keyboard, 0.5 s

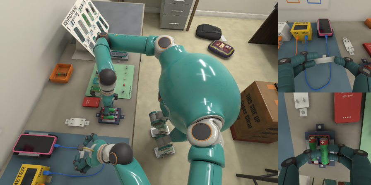R -143 687 335, -11 98 -15, 5 16 99, 12, tips 0 -15 129, 12 14 130, -12 14 130. L -214 611 114, -74 65 16, 21 -1 98, 39, tips 0 31 131, 12 -22 130, -12 -29 131. Base. Camera 725, 2 84 55, 100 -3 0

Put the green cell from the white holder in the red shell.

R> d3 f6 x12 thumb 0 1 0 middle 0 -1 -2 L> x15
